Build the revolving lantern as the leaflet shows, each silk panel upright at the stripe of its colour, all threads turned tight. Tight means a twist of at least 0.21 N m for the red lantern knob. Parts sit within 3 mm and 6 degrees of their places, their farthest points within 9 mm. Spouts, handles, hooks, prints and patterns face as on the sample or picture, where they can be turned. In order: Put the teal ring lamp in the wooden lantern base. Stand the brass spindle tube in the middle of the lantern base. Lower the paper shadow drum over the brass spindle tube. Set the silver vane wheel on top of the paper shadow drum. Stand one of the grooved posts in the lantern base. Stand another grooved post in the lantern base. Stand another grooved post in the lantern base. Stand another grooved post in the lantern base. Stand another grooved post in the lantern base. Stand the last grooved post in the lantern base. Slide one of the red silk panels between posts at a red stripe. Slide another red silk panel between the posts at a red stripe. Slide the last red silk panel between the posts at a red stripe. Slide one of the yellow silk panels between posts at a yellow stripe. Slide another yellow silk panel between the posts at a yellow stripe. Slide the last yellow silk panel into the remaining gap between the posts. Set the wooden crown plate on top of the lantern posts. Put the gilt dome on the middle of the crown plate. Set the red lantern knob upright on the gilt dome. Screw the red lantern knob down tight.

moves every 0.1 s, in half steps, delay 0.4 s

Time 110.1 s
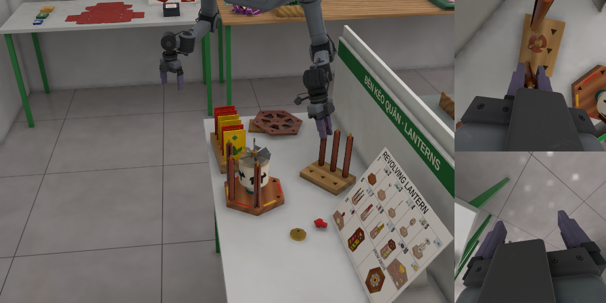C532 R428731773500600500423500563094e471677842 L583721638523594475427500432022e592679738

hold
hold
hold
R500496500 L500496500
R500488500e499488501 L500486500e493490501
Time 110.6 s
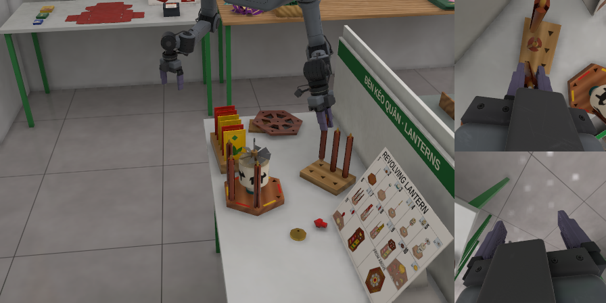C532 R428731773500600500423500563094e471677842 L583714638523594475427500432022e589681738

R500474500e501474499 L500474500e494474503
R500462500e500462500 L500462500e499462501
R500452500e491456505 L500452500e497460500
R500450500e490456507 L500448500e494460500
R499454499e497458503 L500456500e497460500
R500460500e501460499 L500462500e500460500
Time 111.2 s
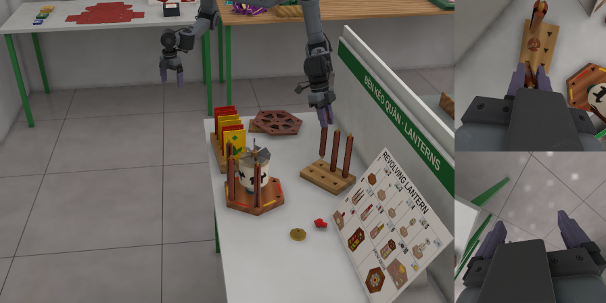C532 R428728773500600500423500563094e470674842 L583710638523594475427500432022e588678738

R501462501e501460499 L500462500e501460501
R500462500e501460499 L500460500e501460501
R500460500e500460500 L500458500e500460500
R500460500e501460499 L500460500e500460500
R500460500e500460500 L500460500e500460500
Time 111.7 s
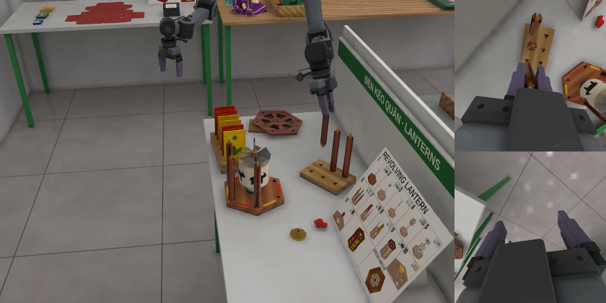C532 R428715773500600500423500563094e469662843 L583698638523594475427500432022e587667738

R500460500e500460500 L500462500e501460501
R500462500e501460499 L500462500e501460501
R500470500e510464493 L500468500e504458502
R500482500e515474489 L500482500e506466503
hold
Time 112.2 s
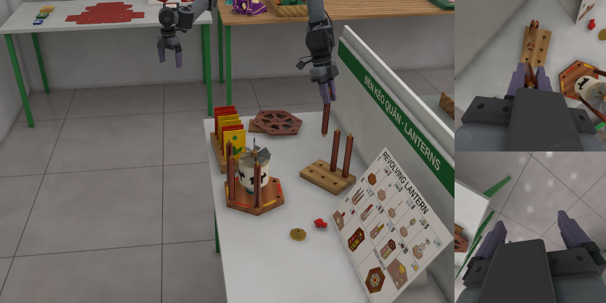C532 R429704773500600500423500563094e469651843 L583686638523594475427500432022e587656738

L500498500
hold
hold
hold
L488506489499510501500
